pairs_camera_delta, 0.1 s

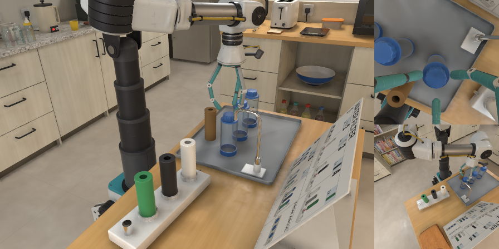R 137 -58 989, 3 88 48, -53 42 -73, 52, tips 0 -33 200, 28 16 199, -29 16 199. Base. Camera 609, -3 -88 -48

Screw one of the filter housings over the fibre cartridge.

position x=+0 y=+3 z=+2 rotation rx=+0.1 ry=+0.0 rz=+0.1 grip=-1 thumb thumb_x=+0 thumb_y=+0 thumb_z=+0 index index_x=+0 index_y=+0 index_z=+0 middle middle_x=+0 middle_y=+0 middle_z=+0 | base forward=+0 left=+0 turn_left=+0.0
